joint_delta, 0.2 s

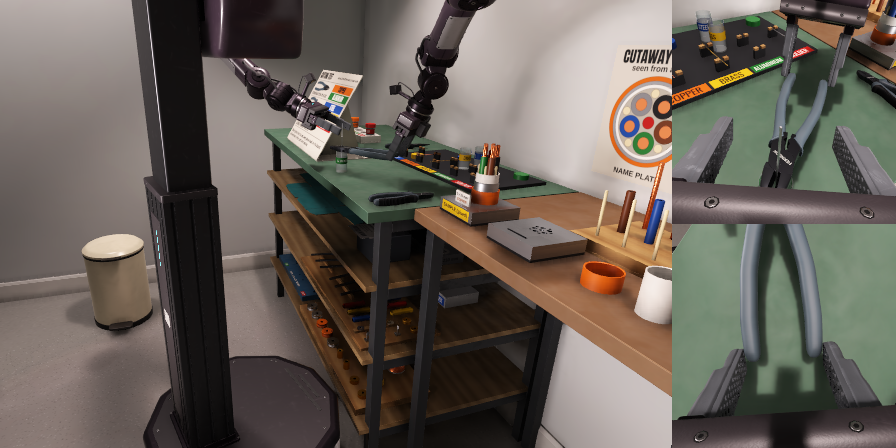R joints 84 23 -113 83 -49 18 38, 467 -12 927, -18 38 -91, 91 42 0, 60. L joints 12 80 -69 121 13 9 46, 392 146 979, 56 -74 -37, -79 -61 0, 78. Torso joints 849. Base. Camera -345 -975 1187, 51 79 -35, 84 -54 2

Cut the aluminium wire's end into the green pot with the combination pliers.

R500501500500500501499494 L561525531514354509518500 B500500500
